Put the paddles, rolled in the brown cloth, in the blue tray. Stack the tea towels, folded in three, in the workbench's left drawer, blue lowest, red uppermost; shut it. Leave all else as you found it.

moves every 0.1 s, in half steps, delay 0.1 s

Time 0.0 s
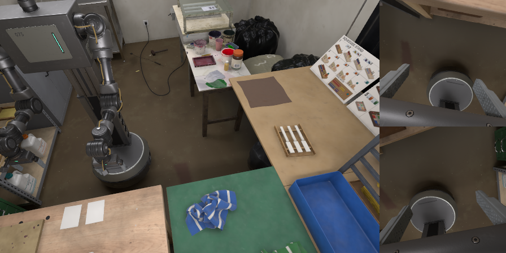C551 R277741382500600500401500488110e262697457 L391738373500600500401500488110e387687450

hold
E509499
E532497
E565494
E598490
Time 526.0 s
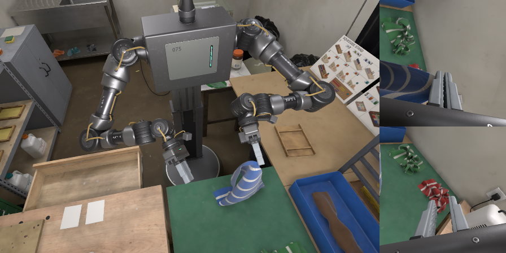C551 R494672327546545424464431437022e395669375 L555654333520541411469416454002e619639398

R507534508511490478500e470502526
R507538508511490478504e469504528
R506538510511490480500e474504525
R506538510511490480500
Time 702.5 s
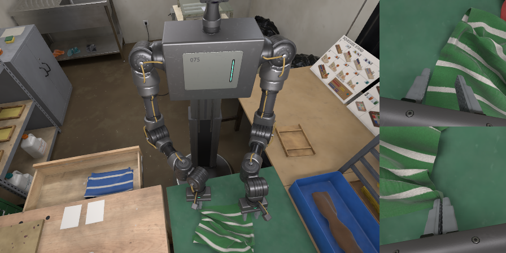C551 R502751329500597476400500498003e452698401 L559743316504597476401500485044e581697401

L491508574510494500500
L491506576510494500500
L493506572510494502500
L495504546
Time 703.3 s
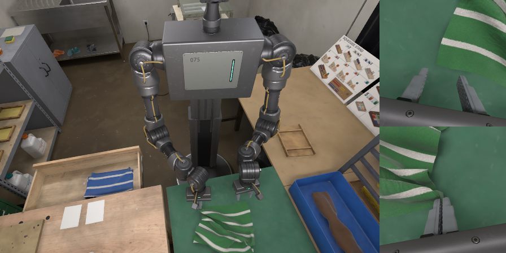C551 R502751329500597476400500498003e452698401 L556745338504599485402500478051e591699411

hold
L502512494
L504524488500502500500
L506526486
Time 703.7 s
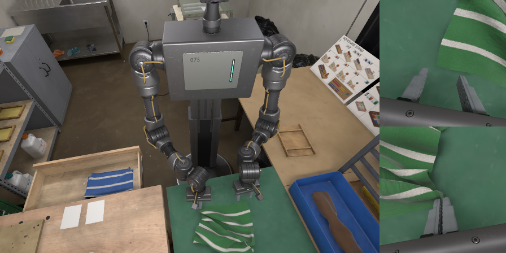C551 R502751329500597476400500498003e452698401 L556746338504599485402500478051e590699411

L506524484500502500500
L504518490500502500500
L502512498
L500510500
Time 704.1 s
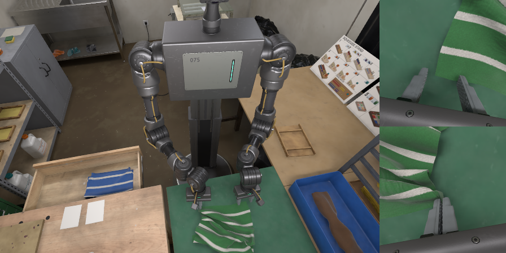C551 R502751329500597476400500498003e452698401 L558752335503599486402500480051e584700412

L498510500500500500492
L496506500
L494500498500500500484
L492500498
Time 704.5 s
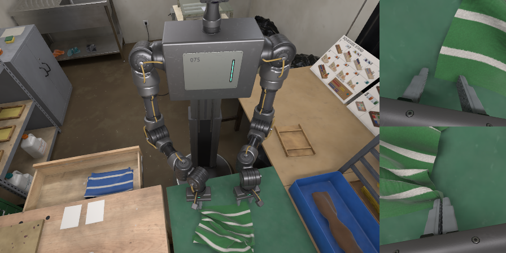C551 R502751329500597476400500498003e452698401 L557753335503599486402500480044e583700413

L492500498500500500493
L492500498
L492500498500500500490
L490500498500500500490
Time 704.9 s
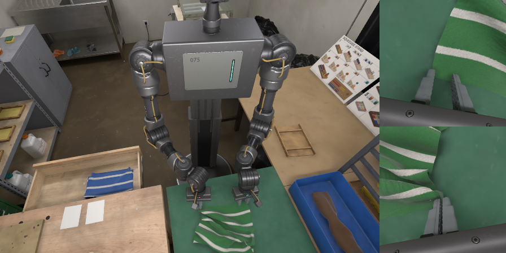C551 R502751329500597476400500498003e452698401 L555753335503599486402500480028e582700412

L490500498500500500494
L492500498
L492500500500500500494
L490500500500500500494
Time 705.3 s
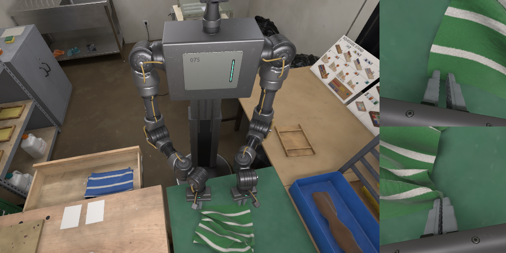C551 R502751329500597476400500498003e452698401 L553753334503599486402500480006e581700411

L492500498500500500495
hold
L498500500
hold
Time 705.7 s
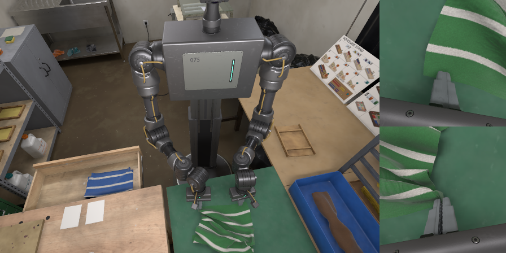C551 R502751329500597476400500498003e452698401 L552753334503599486402500480000e581700410

hold
L500488500
L500480500500500500518
L506486502
L512496504500500500536
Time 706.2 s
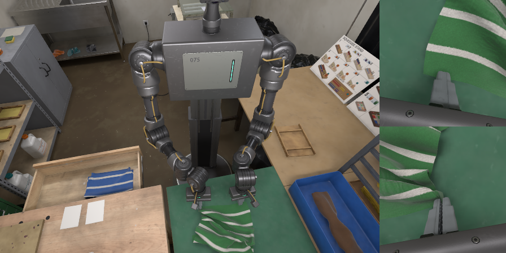C551 R502751329500597476400500498003e452698401 L552751334503599486402500480000e582699409

L514502504
L514502504500498500528
L514502504
L514502504
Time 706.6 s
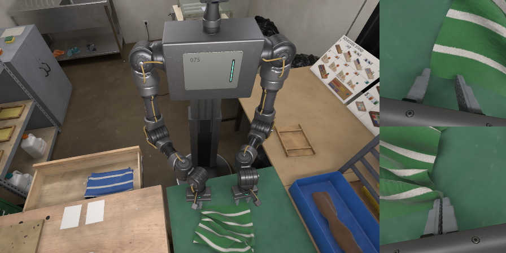C551 R502751329500597476400500498003e452698401 L555751335503599486402500479050e584700411

L508506504
L502510502
L500512500
L500510500
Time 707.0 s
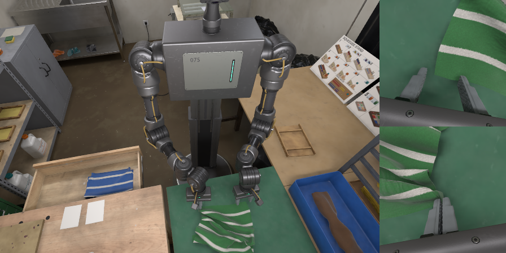C551 R502751329500597476400500498003e452698401 L556753335503599486402500479054e583700412

L500506500
L500502500
hold
hold
L496502500500500500494
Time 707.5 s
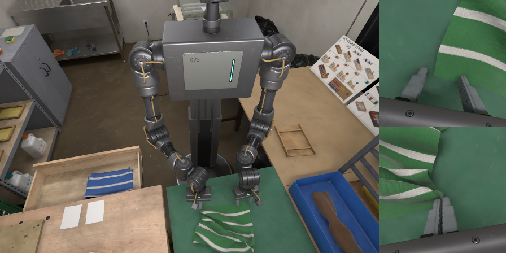C551 R502751329500597476400500498003e452698401 L556754335503599486402500479054e583700413

L494502498500500500489
L494502498
L496502498500500500495
L494502498
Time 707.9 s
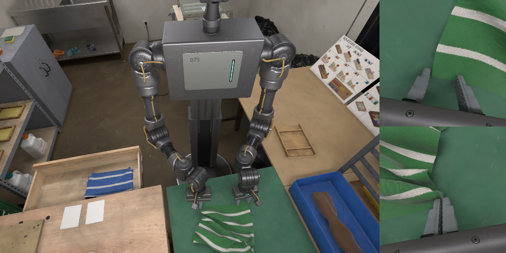C551 R502751329500597476400500498003e452698401 L556754335503599486402500479043e582700412

L494500498500500498494
L494500498
L494502498500500500496
L494502498
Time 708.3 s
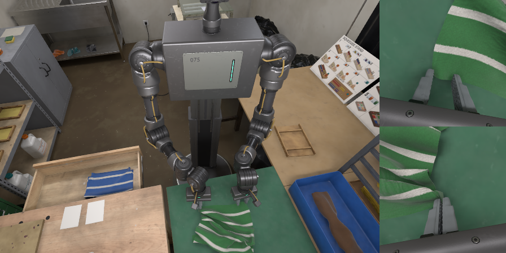C551 R502751329500597476400500498003e452698401 L554753335504599486402501479032e582700411

L494500500
hold
hold
hold
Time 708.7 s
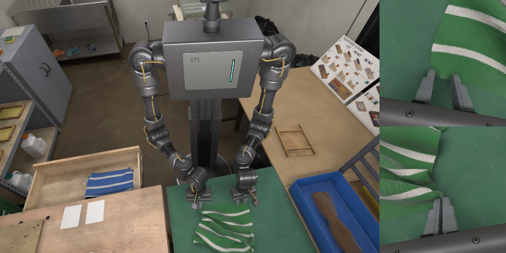C551 R502751329500597476400500498003e452698401 L553754335503599486402500479028e582700411

L498502498500500500493
L496502498500500500490
L496500498500500500490
L496500500500500500491
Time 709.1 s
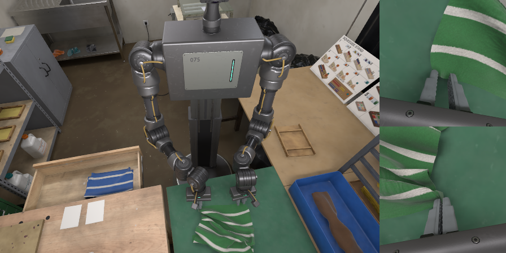C551 R502751329500597476400500498003e452698401 L553754334503599486402500479017e581700411

L496500500
L496500500500500500495
L496498500500500500495
hold
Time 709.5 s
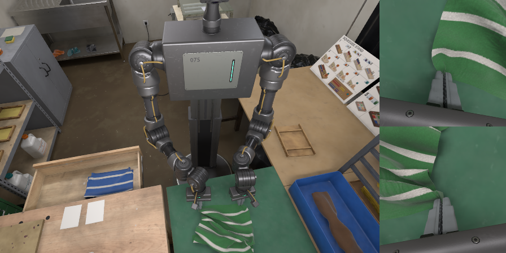C551 R502751329500597476400500498003e452698401 L552753334503599486402500479002e581700411

L498498500
hold
hold
hold
R498482502498496500500 L502476498494508498500
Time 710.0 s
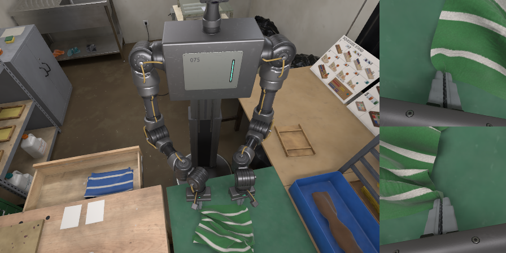C551 R502751329500597476400500498003e452698401 L552753334503599486402500479002e581700410

R498464502498494500500 L502454496488516498500
R498458504498494500500 L502446498486518498500
R500458506496494500500 L500448498486516500500
R500450498492498500500 L502444492484512500500
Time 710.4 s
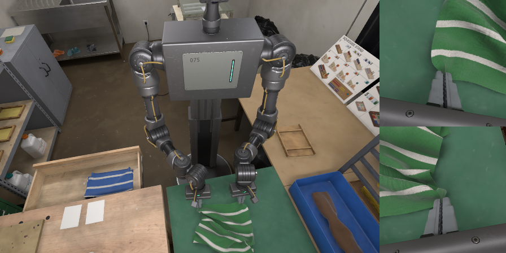C551 R501745330501597475400500495002e453699403 L552745334503598478401500488002e589699410

R500442490486502500500 L502440484484508500500
R498440488484504500500 L504440480484506498500
R498440488484504500500 L504440478484506498500
R500440490484506500500e482494482 L504440480484506500500
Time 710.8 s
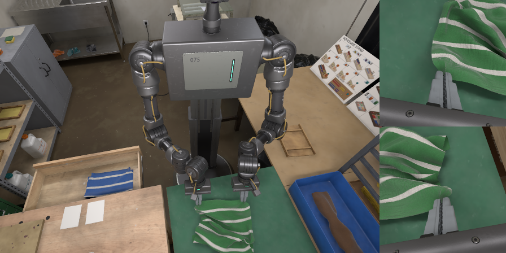C551 R501732328502594466400500495002e450698402 L553732331502594466400500495002e599697405

R500436490482506500500 L504436482482506500500e543476461
R500424486480502500500 L502422482480502500500e557462443
R498408482476500500500 L500406480476500500500e565448429
R498402480474500500500 L500402480474500500500e561440427
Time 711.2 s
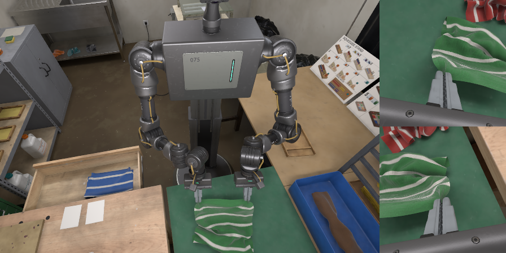C551 R501715325501587451400500498002e444696395 L553715326502587451400501498002e614687391

R498402482474500500500 L500402482474500502500e551438431
R500400482474500500500 L500400484476500502500e541438435
R498400482474500500500 L500400484476502500500e529442440
R496406480476500500500 L498404480476500500500
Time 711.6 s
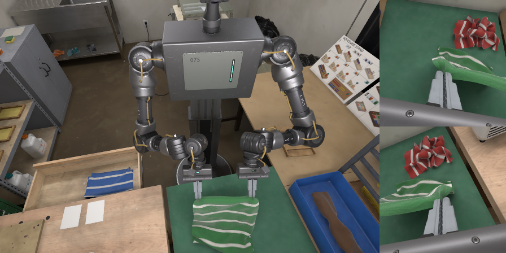C551 R501693321501576435400500498003e441691385 L554693323501576435400500498002e623674377

R494414478478500500500 L496412476476500500500
R494416476478500500500 L496416476478500500500
R494416474478500500500 L496416476478500500500
R494416476478502500500 L494416476478500500500
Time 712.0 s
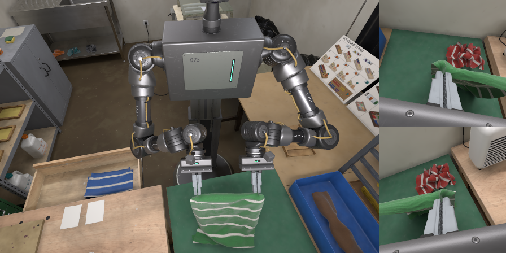C551 R500676317502565424400500498003e441687377 L553676318502565424400501498002e625666369

R492416476478502500500 L494416476478500500500e495456460
R486422474480500500500 L490420474480500500500e491458460
R480428472482500500500 L485428470482500500500e483464464
R477430470482500500500 L479430470482500500500e479466464
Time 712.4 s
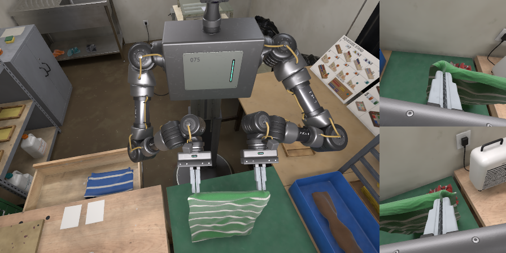C551 R498659312502553415400500498003e442681368 L552659313501552415400500499002e623658361

R477432470482500500500 L479432470482500500500e479464466
R477432470480500500500 L481430470482500500500e481462468
R478436472482500502500 L482436474484500500500e482464472
R486460484 L490460484490500500500
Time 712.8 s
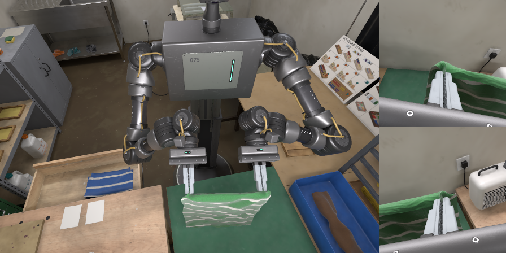C551 R494644305502540409400500498003e439675362 L547643306501540409400500499002e618650353

R496486496496502500500
hold
R500500500
hold
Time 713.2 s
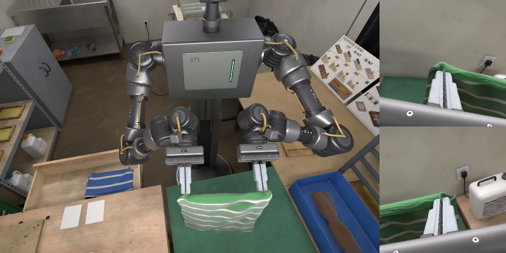C551 R492638303502536407400500498003e437672360 L546638304501536407400500499002e617647351

hold
hold
hold
hold
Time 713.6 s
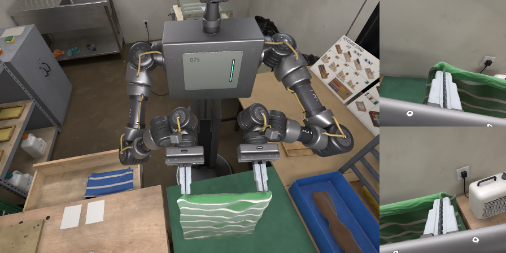C551 R492638303502536407400500498003e437672360 L546638304501536407400500499002e617647351

hold
hold
L500500500
hold
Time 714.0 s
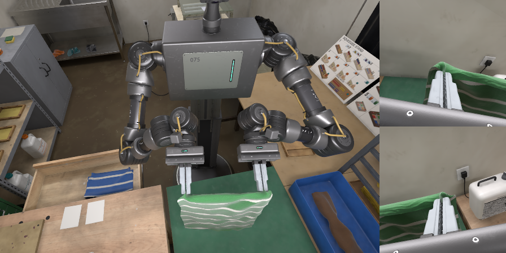C551 R492638303502536407400500498003e437672360 L546638304501536407400500499002e617647351

B499500502
B497500508
B494500515
B491500522
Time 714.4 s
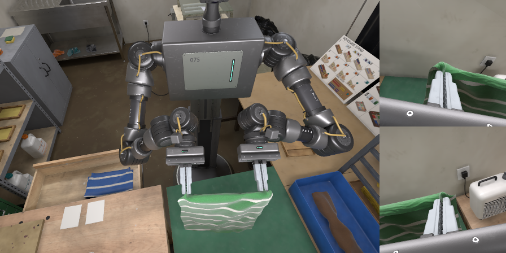C551 R493639303502536407400500497003e438672360 L547638304502536407400500498002e618647352

B488500529
R502498504500500500500 L504500504 B486500537
L504500504 B483499542
L504500502500498500500 B480499548
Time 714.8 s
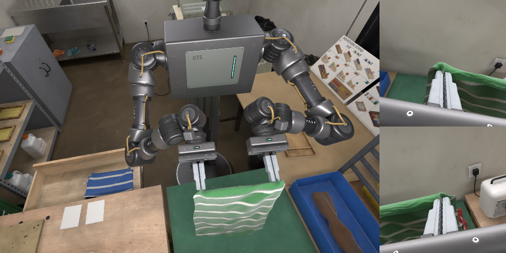C551 R505639306510536407401500489003e445672358 L558638312510536407401500490002e625647366

R502498502 B478499553
L501498504 B477499559
B474498565
B472498568
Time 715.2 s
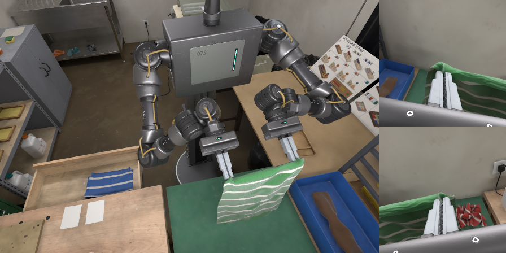C551 R527639316525536410404500473003e460672357 L579638330525536410404500473002e636647394

R499500502 L501500503 B470498572
R499498504 B470498574
B468498578
B467497579
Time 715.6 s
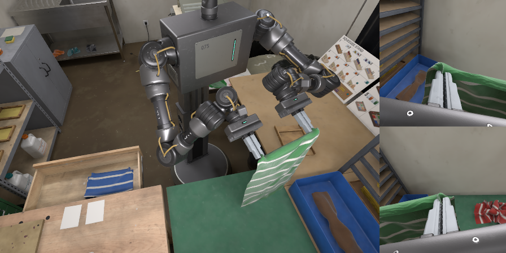C551 R554639334544536418412500453003e479672359 L601639359544536418412500453002e642647434

B467497583
L499498504 B467497581
B465497583
B466497582
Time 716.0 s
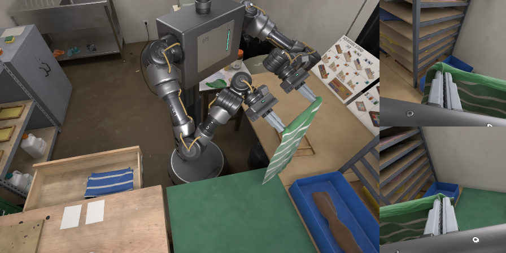C551 R581639365565536433428500430003e504672370 L619639403565536433428500430002e637647491

B466497583
B467497581
B467497579
B468497576
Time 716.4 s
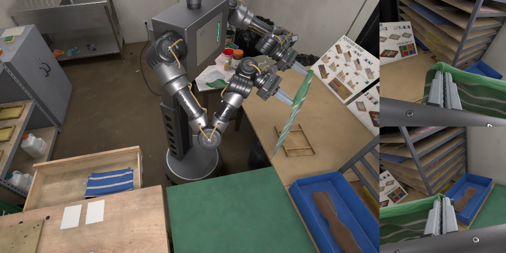C551 R595638394578536449446500416003e517672380 L624638439578536449446500416002e625647524

B470497572
B472497570
B473498565
L501500497 B475498560
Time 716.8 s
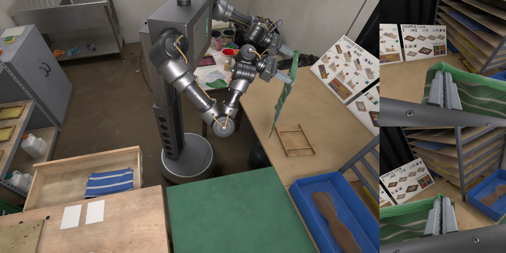C551 R603638430589536471468500405002e533672399 L620638482588536471469500405002e596647567

B477498557
B479498552
R500500498 B481498545
L500500498 B484499538
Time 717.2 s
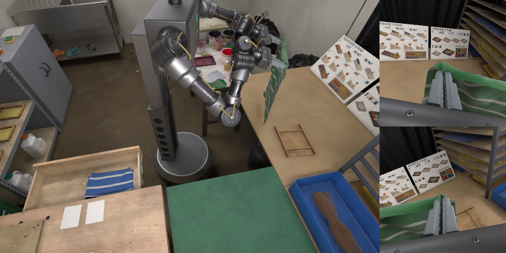C551 R604638455592536486485500401002e539672411 L611638508592536486485500401002e575647588

B487499532
R501502494 B490499527
B492499522
L502500500 B495499514
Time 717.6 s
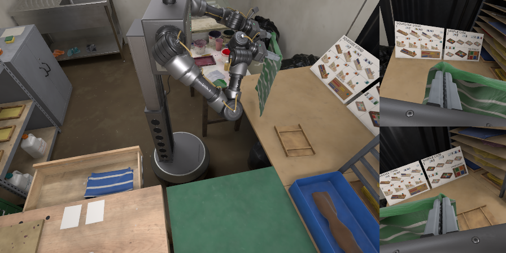C551 R602638468593536494494500400002e541672418 L605638521593536494494500400002e563647597

R500500498 L502500498500500500500 B498499507
B497499503
B490499502
B480499501
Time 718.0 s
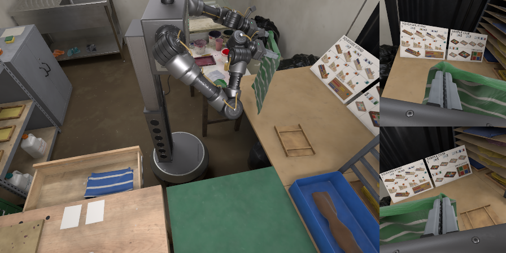C551 R601638470593536496496500400002e541672419 L603639524593536496496500400002e561647598

B472499497
B463499493
B455500491
B449500491
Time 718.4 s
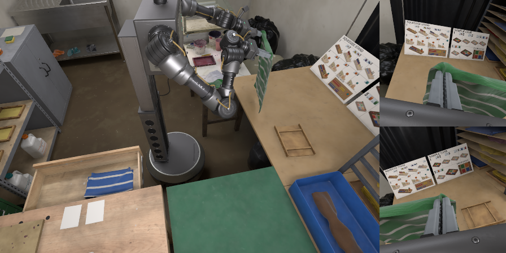C551 R591639473593536498497500400002e531672420 L592639527593537497497500400002e547647600

B444501492
B439501493
B434501494
B432501496
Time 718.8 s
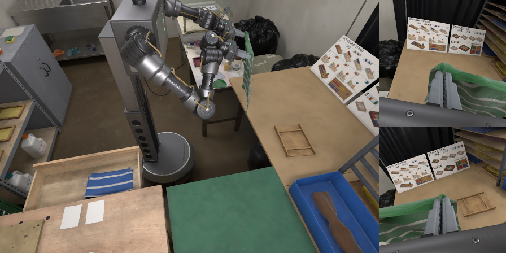C551 R563639472593536497497500400002e498672421 L564639526593537497497500400002e517647600

B431501496
B431502496
B431502497
B433501499
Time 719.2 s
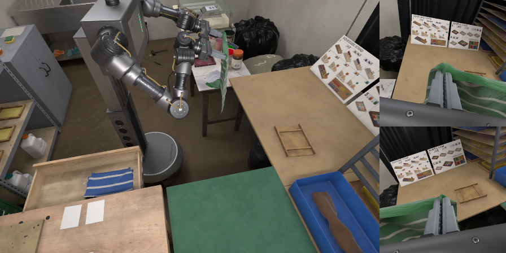C551 R535638473593536496496500400002e475672421 L537638526593536496496500400002e495647600

B436501501
B441501500
B446501501
B453501502
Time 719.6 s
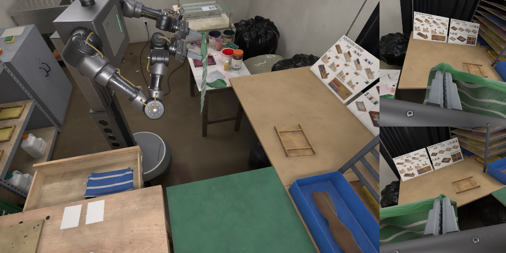C551 R504638473593536496496500400002e441672422 L506638527593536496495500400002e461647601

B461501502
B468501502
B477501502
B485501502
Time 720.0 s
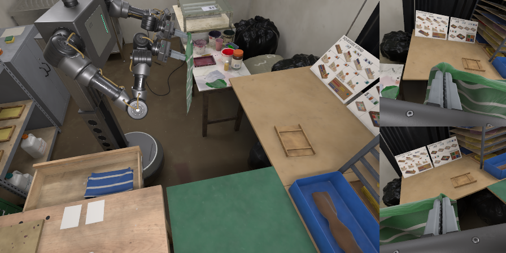C551 R489638474593536496496500400002e429672423 L491638527593536496495500400002e449647601

hold
B499501497
B500501489
B500501480
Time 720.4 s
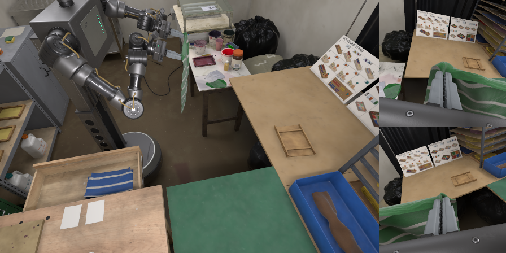C551 R485638474593536496496500400002e425672423 L487638528593536496496500400002e445647602

B501501472
R494498494 B500501465
L498498498 B500501458
B500501451
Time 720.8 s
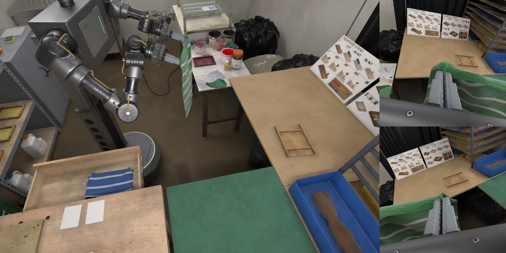C551 R482638463593536489488500401002e419672417 L489638517592536489488500401002e452647594

R502500498 L502500498500500500500 B500501444
B500501439
B500501436
R495498497 B500501431
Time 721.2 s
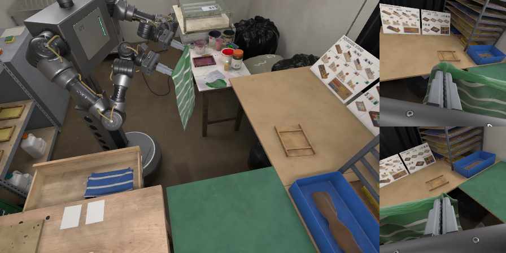C551 R472639438589536472470500405002e397672403 L488639489589536471469500405002e468647569

B501501426
B501501422
B500501420
B500501418
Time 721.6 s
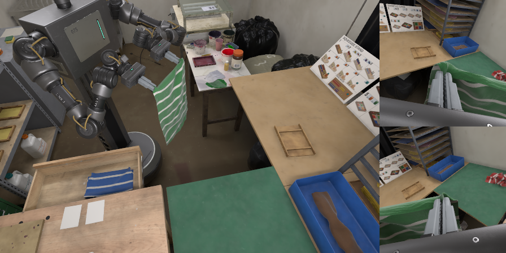C551 R455638414582536455452500413002e379672396 L482638461581536454451500413002e477647546

B501501418
B501501418
B501501417
L500500500 B501501418
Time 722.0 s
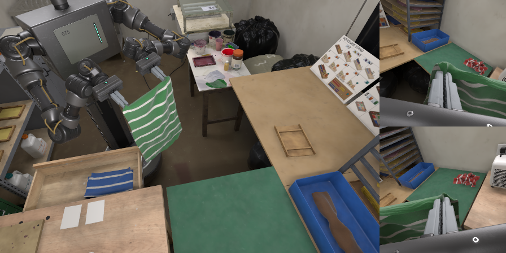C551 R425638387566536434429500430002e342672391 L463638425565536434429500430002e482647504

B501501421
B500501424
B501501427
L500498504 B501501431
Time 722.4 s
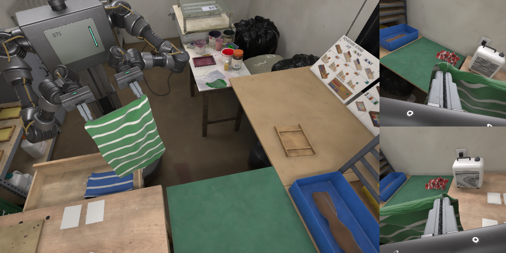C551 R394639371548536420414500449002e315672394 L440639399548536420414500449002e477647472

B501502434
L504500502 B501502439
R500500500 B501502447
B501502453
